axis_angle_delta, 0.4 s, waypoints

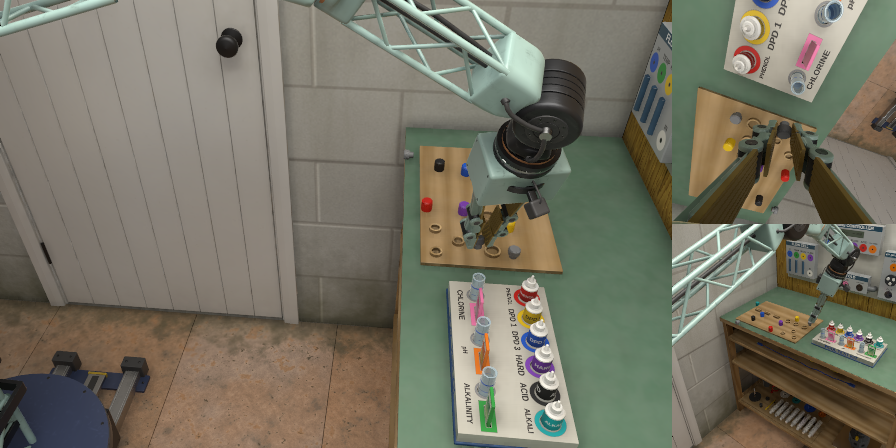R 1043 163 127, -9 34 -94, -97 -25 1, 21. Camera 887 -667 821, -9 76 -64, 99 11 0

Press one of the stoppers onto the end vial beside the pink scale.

position: 0.4 -5.0 -0.4; rotation: 0.97 0.24 0.03 15.2; gripper: 0.0
